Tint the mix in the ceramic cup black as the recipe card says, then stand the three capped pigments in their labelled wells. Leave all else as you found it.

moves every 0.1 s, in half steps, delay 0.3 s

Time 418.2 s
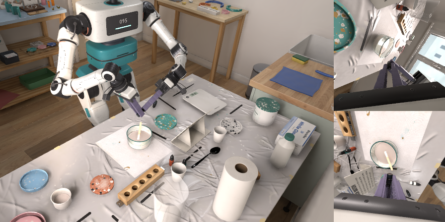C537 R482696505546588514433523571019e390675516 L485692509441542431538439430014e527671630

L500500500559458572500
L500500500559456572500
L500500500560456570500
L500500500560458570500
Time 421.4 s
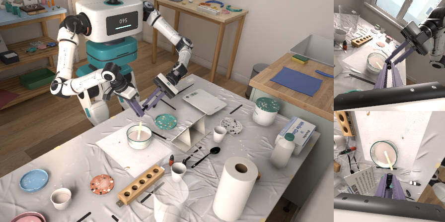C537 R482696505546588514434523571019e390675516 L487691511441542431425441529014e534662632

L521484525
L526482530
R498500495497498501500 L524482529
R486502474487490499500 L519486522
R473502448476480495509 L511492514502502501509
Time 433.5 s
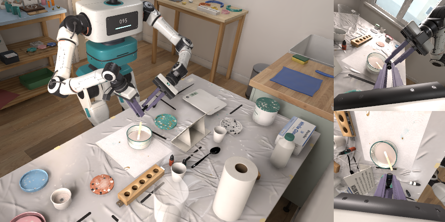C537 R482696505545588514433523571020e389673514 L486691510441542431425441529015e534662631

R500498500 L493504492
L495502496
hold
hold
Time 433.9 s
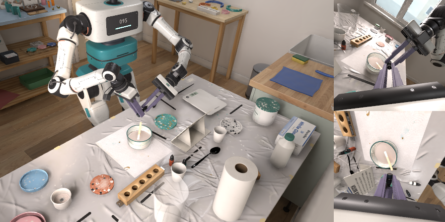C537 R482696505545588514433522571019e389673514 L485692509441542431425441529014e533662630

hold
hold
L498502499473518468500
L498502499447536438500
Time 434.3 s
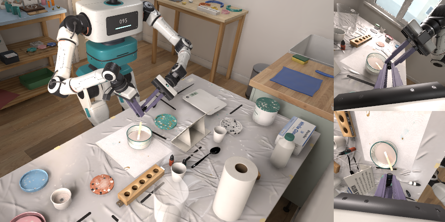C537 R482696504545588514433522571019e389673514 L485692509441542431425441529014e533662630

L498502499439544428500
R501500503501500498500 L498502499437544427500
L498502499437544427500
L498500499437544427500
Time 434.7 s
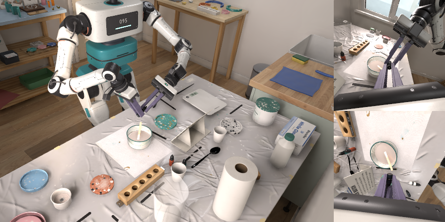C537 R482696504545588514433523571019e389673514 L485692509441542431419475554014e532664630

L499500497437544427500
L499500497437544427500
L499500497439544428500
L498502499437544427500
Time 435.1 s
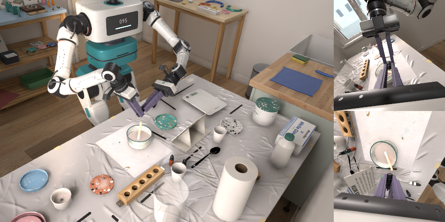C537 R482696505545588514434523571019e389673515 L485692509441542431449546572014e530666630

L498502499437544427500
L498502499439544428500
L499500497437544427500
L499500497437544427500
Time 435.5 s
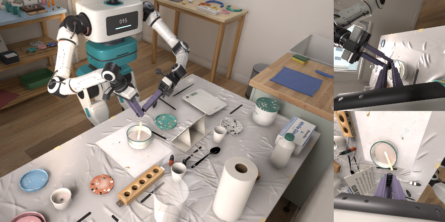C537 R482696505545588514434523571019e389673515 L485692509441542431510589545014e529668630

L498500499439544428500
L498500499439544428500
L498502499437544427500
L499502497437544427500
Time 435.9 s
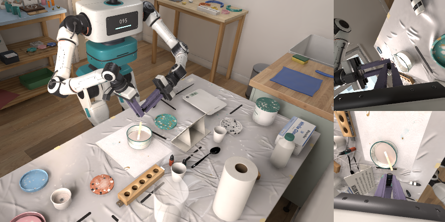C537 R482696504546588514434523571019e389673515 L485692508441542431565575491014e528669630

L499502497439544428500
L499500497439544428500
L498500499437544427500
L498500499437544427500
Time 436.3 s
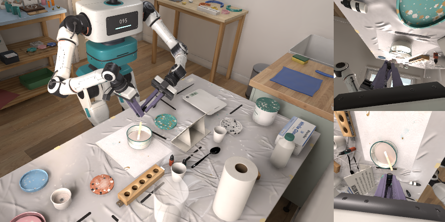C537 R482696504545588514434523571019e389673515 L485692508441542431580516442014e527670630

L499500497437544427500
L499502497439544428500
L499502497439544428500
L498500499437544427500
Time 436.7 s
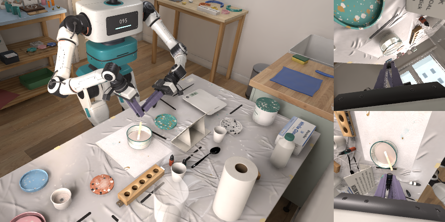C537 R482696505545588514434523571019e389673515 L485692508441542431545446429014e527671630

L498500499437544427500
L499500497442540431514
L499500497465524457510
L499500497489508486500
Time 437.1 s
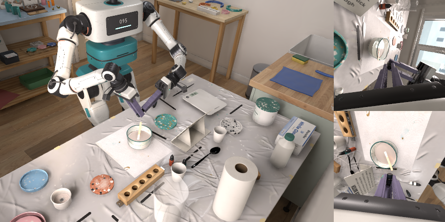C537 R482696505545588514434523571019e389673515 L485692508441541431483410461014e526672630

hold
L498500499500500500500
L500500500
hold
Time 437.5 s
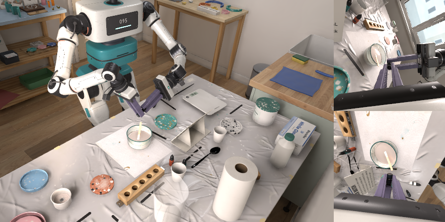C537 R482696505546588514433523571019e389673515 L485692508441542431455412485027e526672629

hold
hold
hold
L500500500527480532500
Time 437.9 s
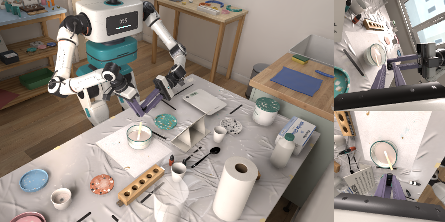C537 R482696505546588514434523571019e389673515 L485692508441542431455412485024e526672629

L500500500553462562500
L500500500561458572500
L500500500561456572500
L499500502563456573500
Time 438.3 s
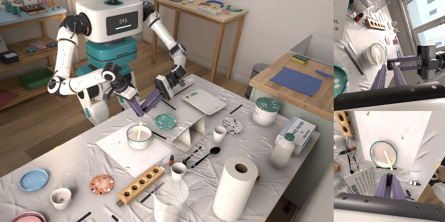C537 R482696505546588514434523571019e389673515 L485692508441542431472409469024e526671630

L502500501563456573500e497502501
L502500501561456572500
L500500500561456572500
L500500500563456573500
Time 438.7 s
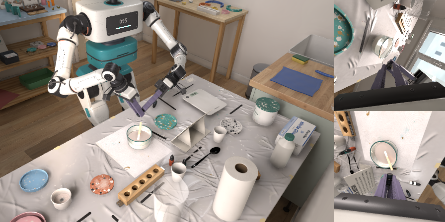C537 R482696505546588514434523571019e389673515 L485692508441542431535437431024e526671629

L500500500563456573500
L500500500561454572500
L500500500561454572500
L500500500561456572500
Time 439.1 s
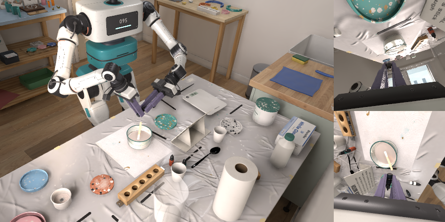C537 R482696505546588514434523571019e389673515 L485692508441542431577503436024e527670629

L500500500563456573500
L500500500563456573500
L500500500561456572500
L500500500561456572500
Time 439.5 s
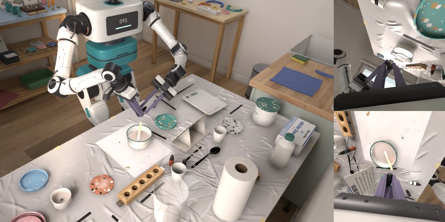C537 R482696505546588514434523571019e389673515 L485692508441542431571568481024e528669630

L500500500563456573500
L500500500563456573500
L502500501561456572500
L502498501561456572500
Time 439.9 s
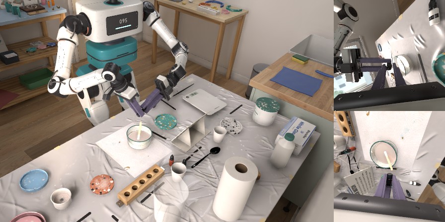C537 R482696505546588514434523571019e389673515 L485692508441542431521590537024e529668630

L500500500563456573500
L500500500563456573500
L500500500561456572500e504496502
L499500502561456572500
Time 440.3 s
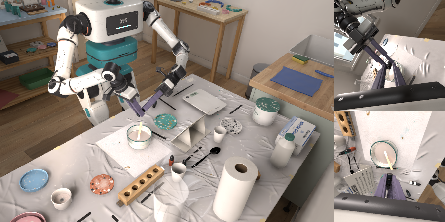C537 R482696505546588514434523571019e389673515 L485692508441542431458557571024e530666630

L499500502563456573500
L500498500563456573500
L500500500559460567500
L500500500535476543500
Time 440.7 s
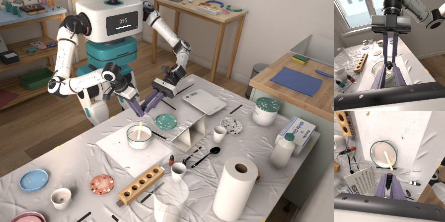C537 R482696505546588514434523571019e389673515 L485692508441542431421488560024e532665630

L500502500511492514500
L500500500
L500498500500500500476
hold
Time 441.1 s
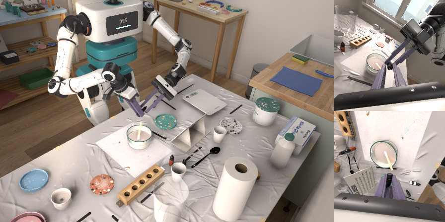C537 R482696505546588514434523571019e389673515 L485692508441542431425441529024e533663630

hold
hold
hold
hold
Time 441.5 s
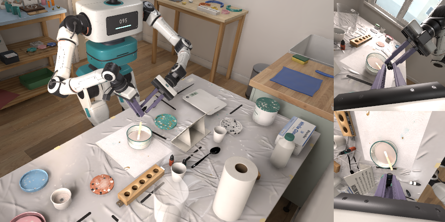C537 R482696505546588514434523571019e389673515 L485692508441542431425440528018e533663630

hold
hold
L500500500473518468505
L500500500447538438500
